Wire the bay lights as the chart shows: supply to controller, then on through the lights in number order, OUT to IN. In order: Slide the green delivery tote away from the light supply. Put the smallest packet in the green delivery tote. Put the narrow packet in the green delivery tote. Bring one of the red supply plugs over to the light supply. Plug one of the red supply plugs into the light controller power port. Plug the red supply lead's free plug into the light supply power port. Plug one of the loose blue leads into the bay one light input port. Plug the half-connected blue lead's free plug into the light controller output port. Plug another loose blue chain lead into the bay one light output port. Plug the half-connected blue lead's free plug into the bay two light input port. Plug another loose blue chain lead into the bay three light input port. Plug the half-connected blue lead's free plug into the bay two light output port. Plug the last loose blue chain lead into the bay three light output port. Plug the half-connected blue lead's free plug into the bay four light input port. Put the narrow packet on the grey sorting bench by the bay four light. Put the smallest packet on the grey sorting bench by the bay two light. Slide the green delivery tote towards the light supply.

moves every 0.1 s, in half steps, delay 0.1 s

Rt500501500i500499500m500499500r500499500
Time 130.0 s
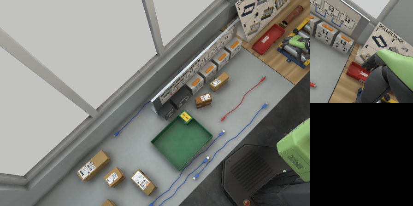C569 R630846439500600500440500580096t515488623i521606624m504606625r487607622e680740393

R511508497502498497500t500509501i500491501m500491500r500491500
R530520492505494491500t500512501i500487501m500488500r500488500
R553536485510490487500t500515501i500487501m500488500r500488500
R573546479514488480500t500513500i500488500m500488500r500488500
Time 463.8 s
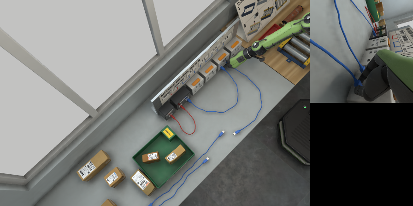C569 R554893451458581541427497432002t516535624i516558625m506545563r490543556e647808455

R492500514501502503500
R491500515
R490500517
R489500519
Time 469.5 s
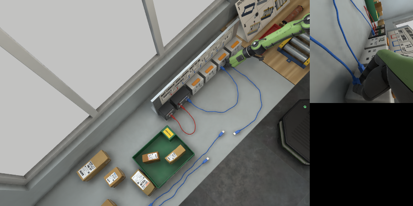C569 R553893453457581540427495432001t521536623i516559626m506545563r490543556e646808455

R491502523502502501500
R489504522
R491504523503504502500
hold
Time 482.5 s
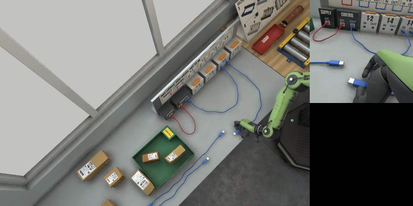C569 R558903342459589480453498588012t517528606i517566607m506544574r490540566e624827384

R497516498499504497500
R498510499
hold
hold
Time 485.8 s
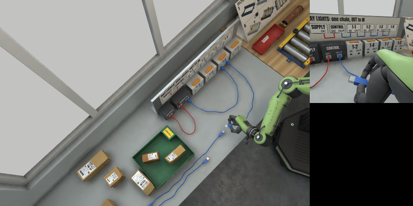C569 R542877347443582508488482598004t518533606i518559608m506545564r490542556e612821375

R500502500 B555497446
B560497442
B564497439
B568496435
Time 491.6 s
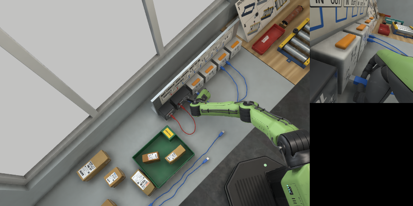C569 R505898402479592532573493568004t519533606i519559608m506545564r490543556e562828350

R496498502
R495500504
R497500505
R495500504
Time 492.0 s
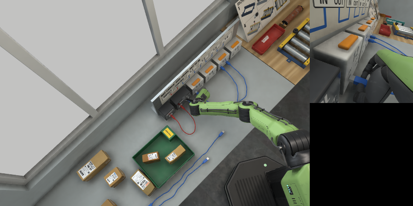C569 R504898403479592532573493568004t519533606i519559608m506545564r490543556e561828350

R495498504500500500500
R495500504
R495500504t500504498i501495497
Rt500505498i501494497m500500499
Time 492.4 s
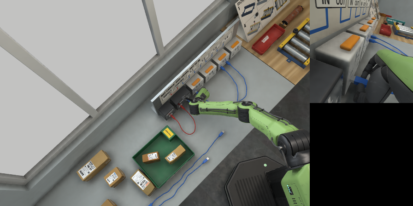C569 R504898404479593531573493568004t519533606i518559608m506545564r490543556e560828350

R497498501500500500500t501506498i501493497
Rt501507497i501492496
Ri502491495
R499500502t501511495i502488494
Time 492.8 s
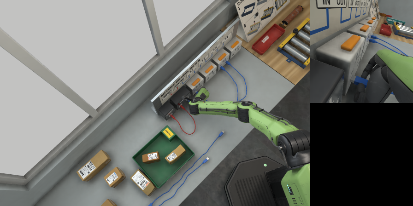C569 R504898404479593531573493568004t518533606i518559608m506545563r490543556e560828350

Rt502517491i504483489m500500501
Rt503520489i505481487
Rt503521488i505480486
R497500501m500501499
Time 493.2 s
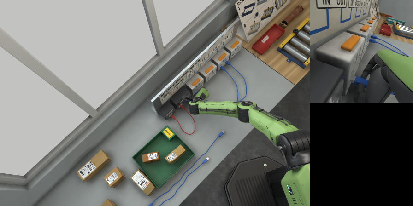C569 R504898404479593531573493568003t518534606i518559608m506545564r490543556e560828350

R495500504i505479486
R492500505
R491500507498500499500
R491500507
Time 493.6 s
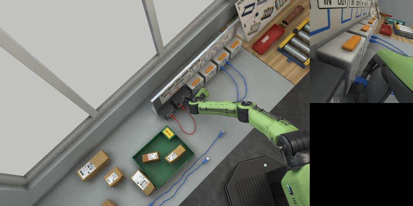C569 R503898404479593531573494568004t518534606i518559608m506546563r490543556e559827349

R489498507499498502500
R488500509
R487498511
R487498511497500501500
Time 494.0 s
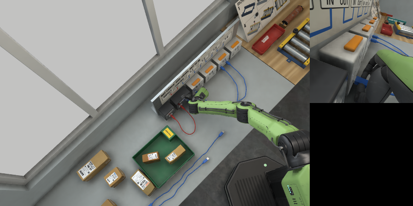C569 R503898405478593530572495569004t517534606i518559608m506546563r490543556e558827349

R486498512
R485500514
R485498514
R486498512499498502500
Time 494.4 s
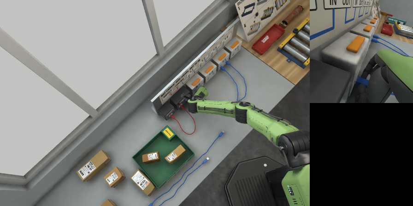C569 R502898406479593529573495569004t516534606i518560609m506546563r490543556e556826349

R487500511
R486498508
R488498509
hold
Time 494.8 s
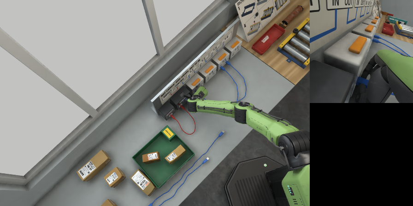C569 R501898406478593529572495569004t515534606i518560609m506546563r490543556e555826349

hold
R491498507
R495498504502500501500
R499500502
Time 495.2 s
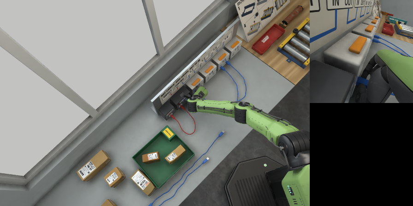C569 R501898406478593529572495569004t516534606i518560609m506546563r490543556e556826349

R501500498
R502500497501500498500
R505500496
Rt503517490i504482488r500500499
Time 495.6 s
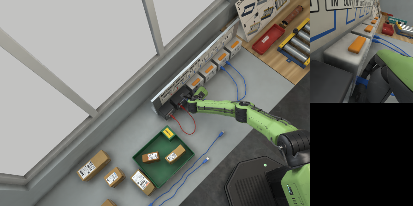C569 R501898406478593530572495569004t517534606i518559609m506546563r490543556e557827349

Rt502513493i503486492m500500499
Rt501515491i503485490
Rt502517490i504483489
Rt501514492i502486491m500500501
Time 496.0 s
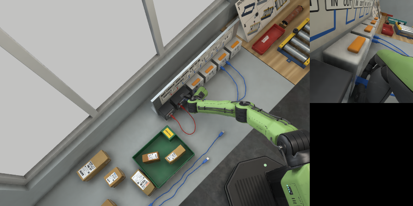C569 R502898406479593530573494569004t518534606i519559609m506546562r490543555e557827349

Rt500505498i500495498
Rt499499500i498501500m500500501
Rt500497501i496502500m500500499
Rt500496501i499503500m500500499
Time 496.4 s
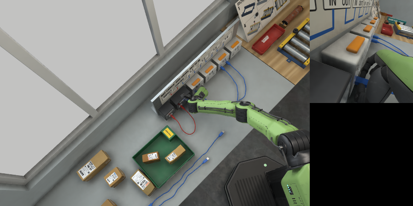C569 R502898406479593530573494568005t517533606i519560609m506546563r490543555e557827349

Rt500495500i499504499
Rt500496500i498506499m500499505r500498504
Rr500497506
Rt500499500m500498508r500498508
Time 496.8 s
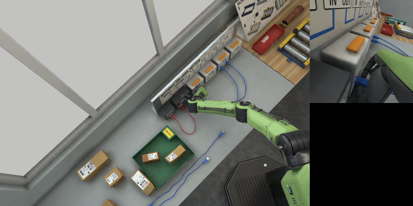C569 R502898405479593530573494569013t517528607i517566608m506545565r490542558e558827349

Rm500499507
Ri500499500m500500506r500500504
hold
R501496498m500500502
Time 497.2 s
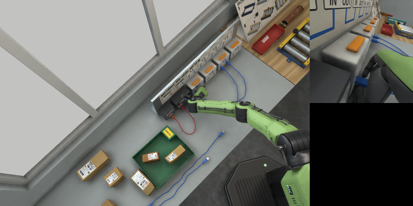C569 R502898405479593530573494569013t517527607i517567608m506544573r490540565e558827349

R502480497504500498500r500500501
R503460495508502495500
R508442486509504493500
R513432478511504490500
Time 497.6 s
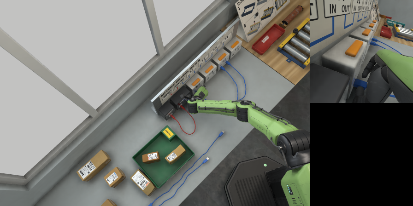C569 R502893405481592533573491568013t517527607i517566608m506543574r490540566e560826352

R521428473512504491500
R525430473514502492500
R529432475517496499500
R528436480520490502500
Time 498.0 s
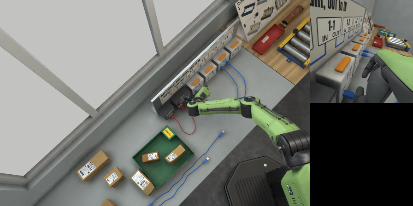C569 R507878400487590542573480565013t517527607i517566608m506543574r490540566e567824357

R525450482518486506500
R519462483513484505500
R514474485510486506500
R510482487506490506500
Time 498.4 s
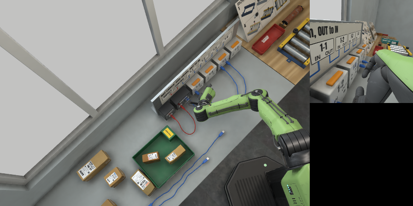C569 R511868396478584550567475570013t517527607i517566608m506543574r490540566e576819364

R505490491502494504500
hold
hold
hold
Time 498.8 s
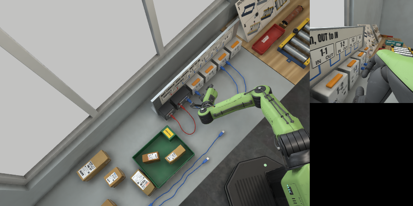C569 R512866395475582551565475572013t517527607i517566608m506543574r490540566e577818365

Rt500500501i500501502
Rt500494508i498509510
Rt500481516i497523516
Rt499469515i498531512
Rt498470507i500524504
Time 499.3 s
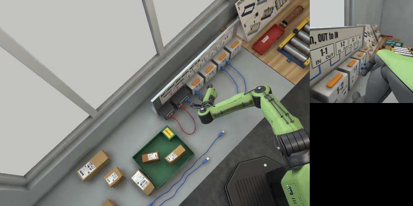C569 R512866395475582551565475572044t517508623i514591625m506543574r490540566e577818365

Rt499480500i501512500
Rt499491499i501506499
hold
Rt499499500
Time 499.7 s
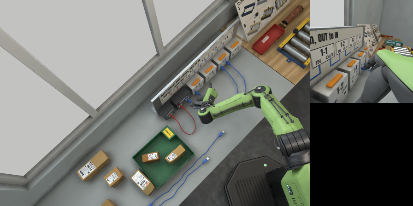C569 R512866395475582551565475572071t516488623i515603624m506543574r490540566e577818365

hold
R500504500498498496500t500508502i500492501
R499512502496492491500t500512502i500488501
R498518503494488483500t500513501
R501524503491484476500t500510500i500495498
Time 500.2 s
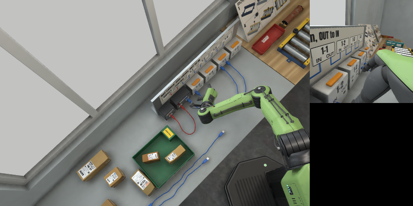C569 R512868395477584549561474575057t515496625i515592627m506543574r490540566e577818364

R502524501490484471500i500493499
R505524499491484469500t500505499i500490500
R508520498489486468500t500509499i500488500
R510520494489486468500t500510500i500488500
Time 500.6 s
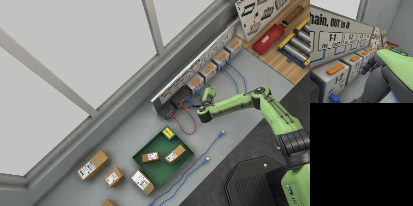C569 R513873395490591541546468583042t515506625i515582626m506543574r490540566e577820363

R510518494489486468500t500510500i500488500
R511516493489484468500t500510500i500495500
R513514494489484468500t500509500i500495500
R514516492489486468500t500502500i500498500
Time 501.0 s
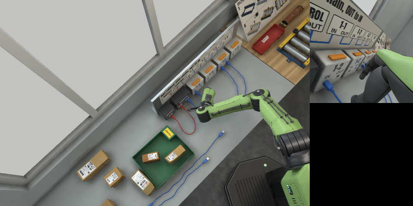C569 R516877394508594533529466589023t515519625i515570626m506543574r490540566e576822361

R516516493489486468500t500507498i501487497m500500499r500500499
R517514491489484468500t500503500i500499500m499500500r500499500
R518514490490484471500t500504500m500500501r500500501
R520514491490484471500t500506499i500496499m500500499r500500499
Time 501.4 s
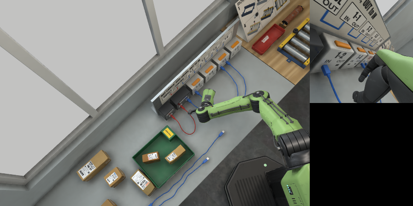C569 R520880392526593528512469594014t515525624i516564625m506543574r490540566e576823360

R521514492488484470500t501518495i502482494m500500497r500500497
R520512491488482470500t499500500i499503500m500501500r499500500
R521512489489484472500t500494502m500500502r500500501
R520510491489484475500m500500502r500500502
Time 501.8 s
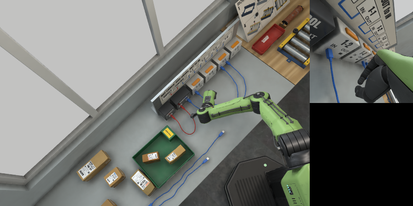C569 R525883390542587524494476597004t515533623i516560624m506544573r490540565e577824359

R516510493492488479500t500496501
R510506494493492484500
R508504495496496491500
hold
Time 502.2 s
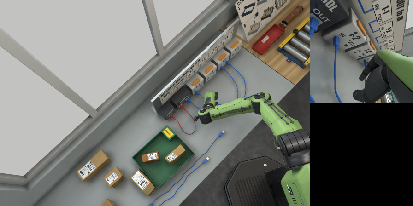C569 R528884388552582523484483597014t515526624i515567625m506544575r490540566e578825359

hold
hold
B498500503
B492500510
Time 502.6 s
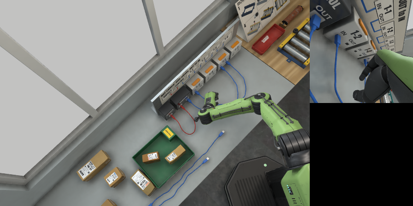C569 R528884388553582523483483597014t515526624i515567625m506544575r490540566e578825359

B483500522
R501498498500498500500 B474499534
B465499546
B457498555
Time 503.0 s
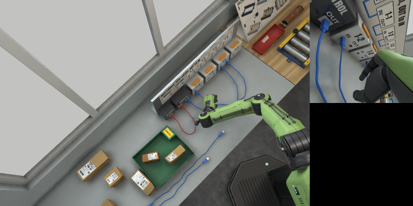C569 R526884382550582528474484595014t515526624i515567625m506544575r490540566e579825357

R502500501500500500500 B451497564
R500500500 B446496571
B441496576
B438496578
